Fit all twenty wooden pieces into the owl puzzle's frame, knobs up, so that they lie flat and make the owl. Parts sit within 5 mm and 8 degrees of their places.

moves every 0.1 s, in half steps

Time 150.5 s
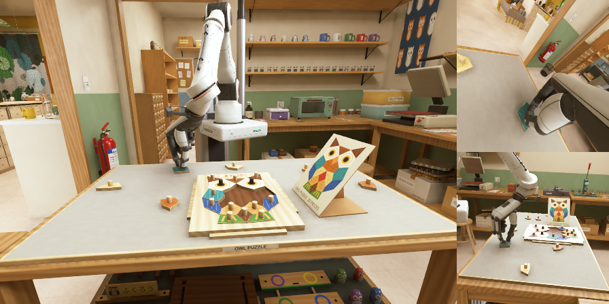C516 R456561440500600501431499572002t522548677i523580679m508561605r486557594l470555585e492427492

Rt500503499i500495498m500500499r500500499l500500499
Rt501506498i501493497m501500496r500500496l501500496
Ri501493498m501500495r500500496
Rt500507498m500500495r500500496l501501496
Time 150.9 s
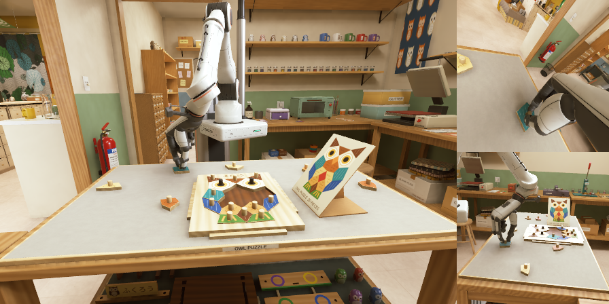C516 R456562440500600501431499572000t522548676i523578678m509562602r486557590l470555581e492427492

Rm500500495r500500496l501501496
R501496502m500500496r500501496
R501484502500496500500m500500496r500501496l500501497
R504470500499488503500t501506499m500500496r500501496l500501497
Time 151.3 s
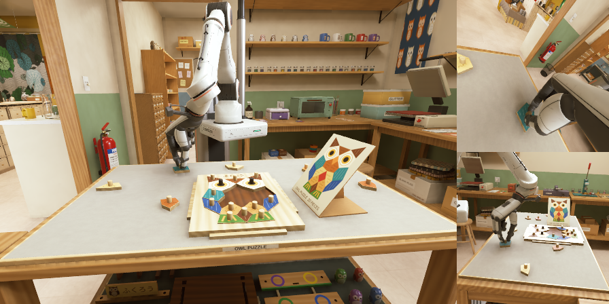C516 R456560440500600502430499571000t521548676i523578678m509562596r486558585l470557577e492426493

R515456491499476503500
R531448478501466502500m500501497r499502498l500501498
R553454460500454504500
R572468446501446506500
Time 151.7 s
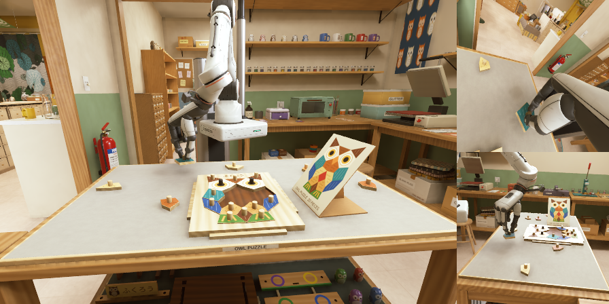C516 R462551435498600501414498551001t521548677i523578678m509563593r486559582l469558574e498421499

R585486440500444504500
R588494436498442504500
R586498437496440505500
R586498437496440505500
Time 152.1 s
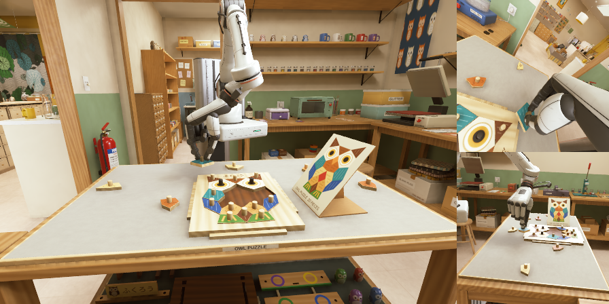C516 R480549421493600500401493510001t521548677i523578678m509563592r486560582l469558574e507421500

R584500439497442502500
R586500437497442502500
R583498437494440501500
R583498437494440501500
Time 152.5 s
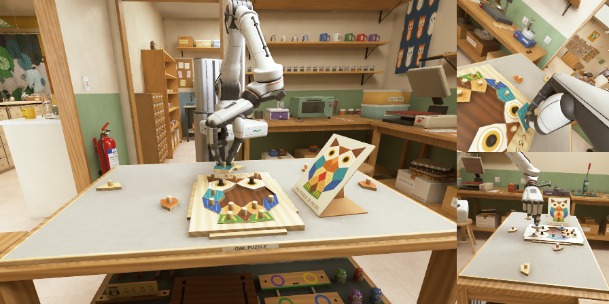C516 R499549407491600495406490466001t521548677i523578678m509563592r486560582l469558574e513422501

R583498440494442501500
R581500441493444500500
R572500446494448499500
R562500452494452499500
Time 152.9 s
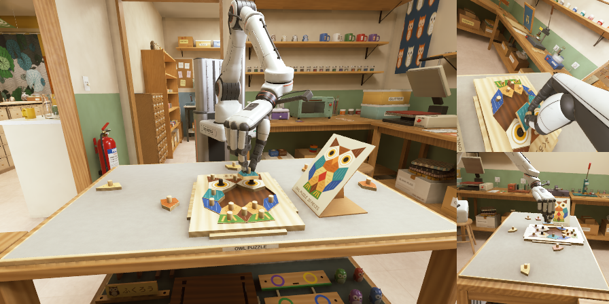C516 R514549395493599490425488435001t521548677i523578678m509563592r486560582l469558574e516423500

R547506462493460497500
R534516472495470496500
R518522487496482498500
R504520495
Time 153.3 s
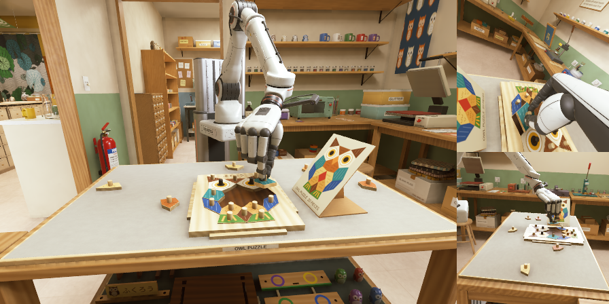C516 R525552387496599486446486417001t521548677i523578678m509563592r486560582l469558574e517424498

R497512502
R496504500
R497500502499500498500
R498500501
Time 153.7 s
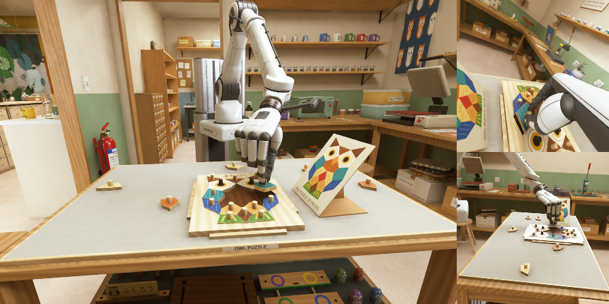C516 R525554387497599485446486417001t521548677i523578678m509563592r486560582l469558574e516425497

hold
hold
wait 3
R498500504498502501500
R498504504497504499500
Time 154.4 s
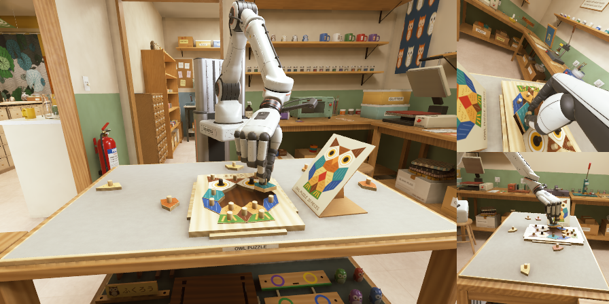C516 R525554387497599485446486417001t521548677i523578678m509563592r486560582l469558574e517425497

R498506504
R497506502
R498508501
R499510503
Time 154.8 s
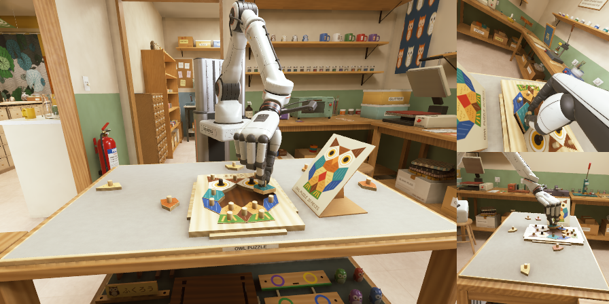C516 R524556387497599484445485418001t521548677i523578678m509563592r486560582l469558574e517426496

R500506504
R500502507
R501498506503500501500
R499498503504500500500
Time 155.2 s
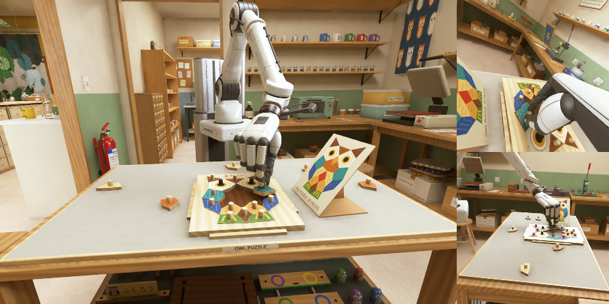C516 R524558388497599484445485418001t521548677i523578678m509563592r486560582l469558574e517426496

R499502498511500498500
R497506495517500497500
R497508492520500497500
R499506494515500498500
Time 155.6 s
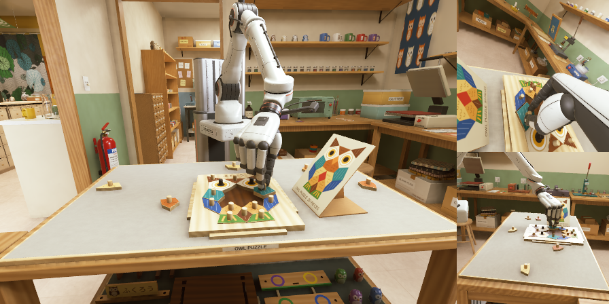C516 R524559387499600496445495417001t522549677i523578678m509563592r486560582l469558574e517428493

R499504498508500497500
R499502498
R500500500
hold
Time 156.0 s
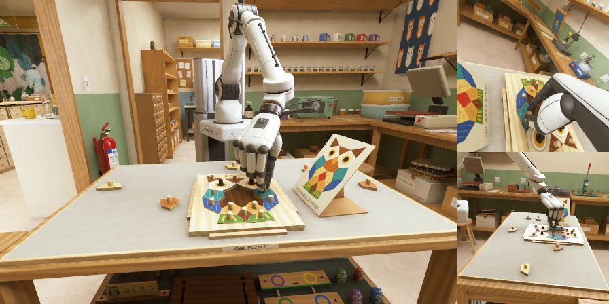C516 R524560386500600499445499417001t521549677i523578678m509563592r486560582l469558574e516429492

hold
hold
Rt501505499i501496499m500500499r500500499
R498500501t500502500i500499500
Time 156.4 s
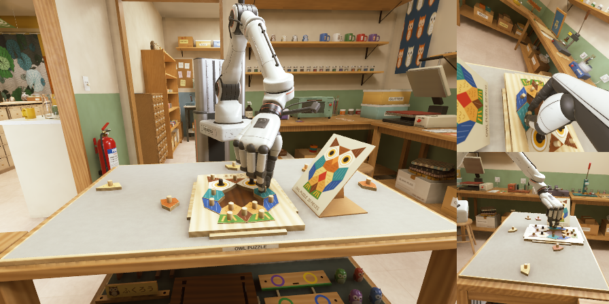C516 R524560386500600499445499417001t522549677i523579679m509563592r486560582l469558574e516429492

Rt500499500i500501500m500500501r500500501
Rt500498500m500500501r500500501
Rt500498500i500502500
R501494502t500498500i499503500
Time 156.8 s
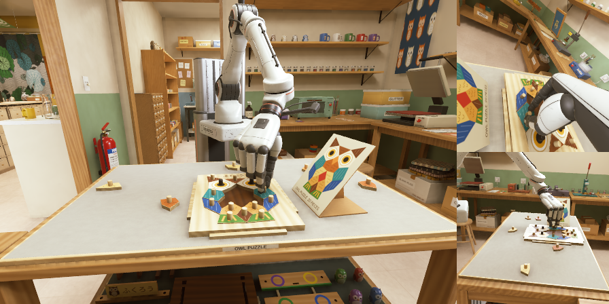C516 R524560386500600499445499417004t521546677i523580679m509563593r486559583l469558574e516429492

R501484502t500495500i499507500m500499502r500500501l500499502
R502472503500498500500t500490500i498513500m500498505r500500504
R513464518500492500500t500486500i499517500m500498506r500500505l501497504
R528462534500482500500t500491500m500498506r500500505l502497505
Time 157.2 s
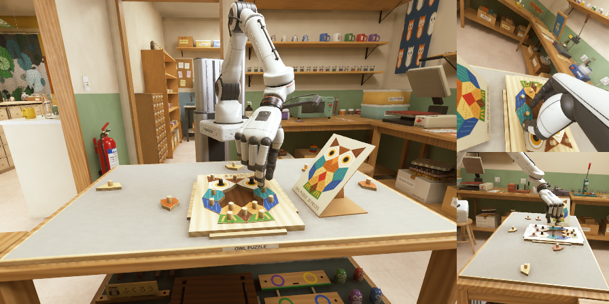C516 R527554389500600499448499414023t521534677i522596679m509561599r486559587l470555578e516426495

R547472553500474500500t500497500m500499505
R559488569502470499500m500500503r500500503l500500503
R567498578502468499500m500501503r500500503l500500502
R569498577502468499500l500500502
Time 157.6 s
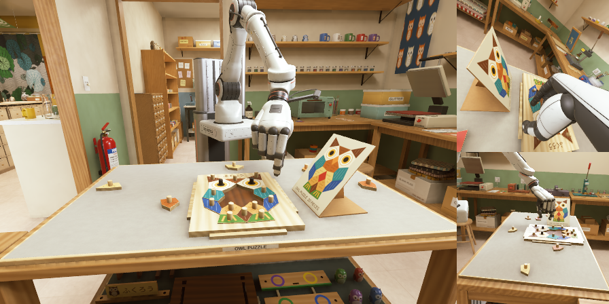C516 R539552403499600499469499405025t521533677i522600679m509561603r486559591l470554582e516419506

R570500579502468499500m499501502r500499502l500500502
R570500579502468499500m499501502l500501502
R567500578502468499500r500499501
R566500577503468498500r500499501
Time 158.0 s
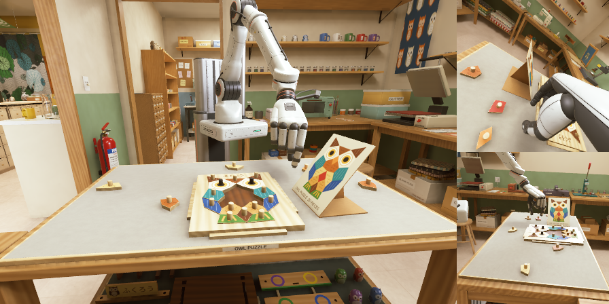C516 R553552418499600498490498401026t521533677i522600679m509562605r486558593l469555584e517415516

R560500571503470498500
R555500562503474498500
R544502553503478498500
R536504543502482499500
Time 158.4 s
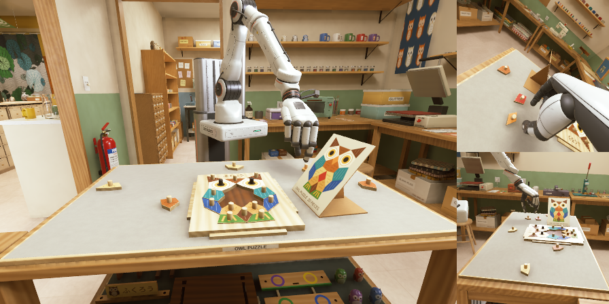C516 R565552432499600499509499400026t521533677i522600679m509562605r486557593l469555584e517413522

R525506529501488497500
R513510518502492496500
R504508507
R499504503502498499500
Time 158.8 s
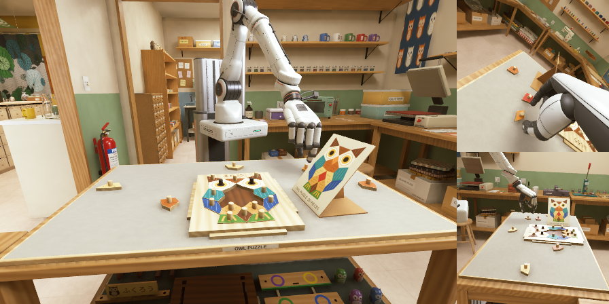C516 R569554436500600500516500401026t521533677i522600679m509562605r486557593l469555584e518412523

hold
R498498501
hold
hold
hold
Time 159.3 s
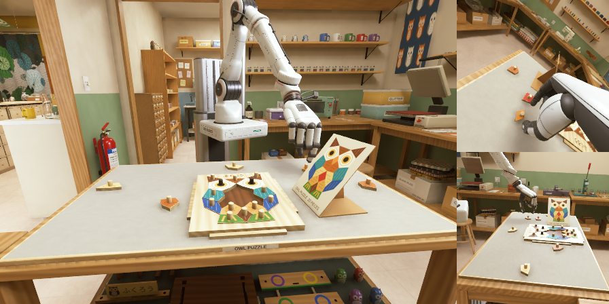C516 R569554436500600500517500401026t521533677i522600679m509562605r486557593l469555584e518412523

hold
R497498499
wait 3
R504508500t500506500i499493500
R509518499498500501500
